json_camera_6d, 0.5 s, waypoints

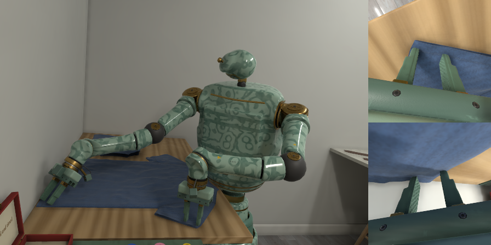R -474 266 987, -46 79 -41, 82 20 -54, 34. L 28 329 962, -11 98 19, -91 -17 37, 34. Base. Camera 1319, 11 -98 -19
{"right": {"position": [-0.474, 0.266, 0.987], "rotation": [0.342, 0.581, 0.739, 0.819, 0.201, -0.537], "gripper": 0.034}, "left": {"position": [0.028, 0.329, 0.962], "rotation": [-0.394, 0.135, -0.909, -0.913, -0.174, 0.369], "gripper": 0.034}, "base": [0.000, 0.000, 0.000]}

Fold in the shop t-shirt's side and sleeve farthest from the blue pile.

{"right": {"position": [-0.474, 0.270, 0.988], "rotation": [0.341, 0.580, 0.739, 0.819, 0.202, -0.537], "gripper": 0.034}, "left": {"position": [0.028, 0.334, 0.963], "rotation": [-0.394, 0.134, -0.909, -0.912, -0.175, 0.370], "gripper": 0.034}, "base": [0.000, 0.000, 0.000]}
